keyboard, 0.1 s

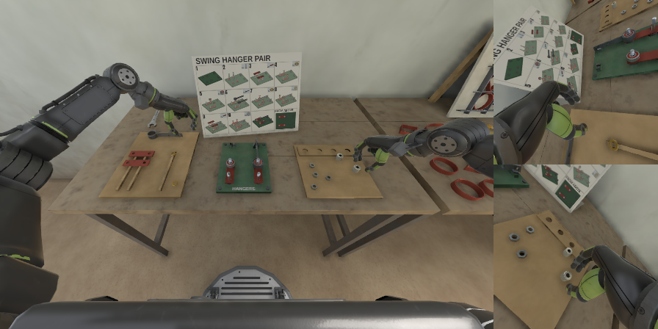R 390 419 357, 1 100 0, -25 0 97, 32, tips 15 24 124, 24 70 125, 7 71 125, -10 40 66, -21 39 60. L -230 381 492, 1 100 -1, -84 1 -54, 48, tips 15 -15 124, 24 -78 125, 6 -78 125, -10 -40 66, -21 -39 60. Base. Head 0 50. Camera 463, 0 77 64, 100 0 0

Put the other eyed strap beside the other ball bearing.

L> a22 f2 w7 q2 x1
